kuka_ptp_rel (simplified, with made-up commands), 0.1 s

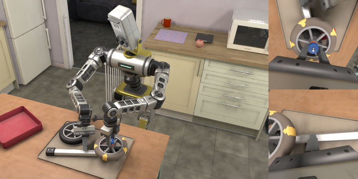R joints 65 10 -63 67 -133 60 19, 636 22 46, 55 35 -76, 54 -84 0, 0. L joints 86 17 -72 54 -103 101 -59, 583 150 115, 0 1 -100, -100 5 0, 33. Torso joints 399. Base. Camera 1440 645 1118, -76 -33 -56, -42 91 4

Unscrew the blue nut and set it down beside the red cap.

R: PTP_REL {A1 0.01, A2 -0.03, A3 0.01, A4 -0.08, A5 0.03, A6 -0.02, A7 -0.05}
L: PTP_REL {A1 -0.13, A2 -0.19, A3 0.38, A4 -0.25, A5 -0.38, A6 0.26, A7 11.12}
L: GRIP(23.4)
